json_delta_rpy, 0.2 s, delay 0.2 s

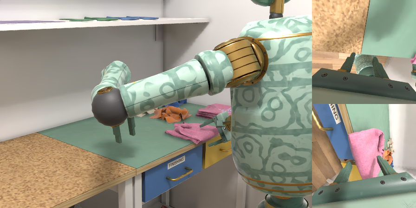R 420 -206 815, 85 -1 -52, 52 -1 85, 75. L 472 217 910, 0 -18 -98, -5 -98 18, 51. Base. Camera -367 1055 1312, 63 -74 -24, -76 -64 0

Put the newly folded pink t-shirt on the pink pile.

{"right": {"position": {"x": 5.5, "y": 0.8, "z": 0.5}}}
